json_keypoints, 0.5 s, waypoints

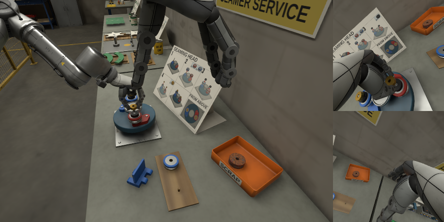R 602 116 1332, 0 0 -100, 100 0 0, 104, tips 9 -10 133, 25 112 135, 7 113 135, -11 113 131. L 473 493 1021, 0 0 -100, -93 -36 0, 21, tips 15 -31 134, 25 -68 136, 7 -69 135, -11 -47 60. Camera 566 -138 1457, 5 80 -60, 100 -8 -2
{"right": {"points": [602.8, 116.2, 1452.0, 540.6, 115.9, 1332.2, 664.3, 115.9, 1331.9], "thumb": [8.8, -9.9, 133.1], "index": [24.9, 112.2, 134.9], "middle": [6.5, 112.7, 135.3], "ring": [-11.4, 113.1, 131.4]}, "left": {"points": [473.6, 492.5, 1140.5, 454.2, 485.3, 1020.6, 492.6, 500.1, 1020.5], "thumb": [15.4, -31.0, 133.9], "index": [25.5, -68.2, 135.6], "middle": [6.9, -68.6, 135.2], "ring": [-10.8, -46.8, 60.1]}}

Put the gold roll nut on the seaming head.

{"right": {"points": [602.2, 115.7, 1452.3, 540.0, 115.4, 1332.5, 663.7, 115.5, 1332.1]}, "left": {"points": [473.7, 492.3, 1129.6, 460.0, 490.3, 1009.6, 487.2, 494.0, 1009.6], "thumb": [16.3, -51.8, 126.9], "index": [23.6, -57.1, 132.4], "middle": [6.2, -59.7, 132.0], "ring": [-10.8, -46.9, 60.2]}}
